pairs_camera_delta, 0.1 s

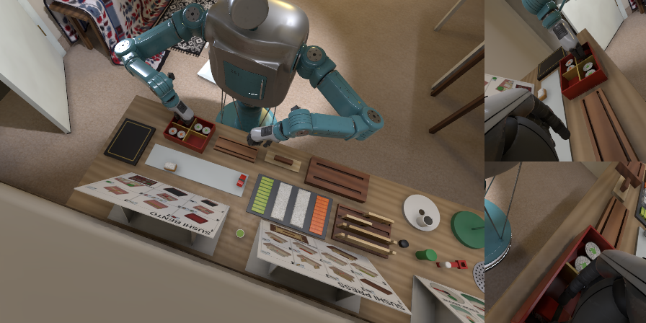R -260 -181 1069, -34 24 91, 85 50 19, 14, tips 15 26 125, 15 67 125, 6 43 72. L 61 -65 933, -6 38 92, 100 8 4, 23, tips 15 -21 124, 15 -74 125, 6 -43 74. Base. Camera 969, 7 -38 -92

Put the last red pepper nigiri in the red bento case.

R: grip=+1 thumb thumb_x=+0 thumb_y=+0 thumb_z=+0 index index_x=+0 index_y=+0 index_z=+0 middle middle_x=+0 middle_y=+0 middle_z=+0 | L: position x=+0 y=+0 z=+0 grip=-1 thumb thumb_x=+0 thumb_y=+0 thumb_z=+0 index index_x=+0 index_y=+1 index_z=+0 middle middle_x=+0 middle_y=+0 middle_z=+0
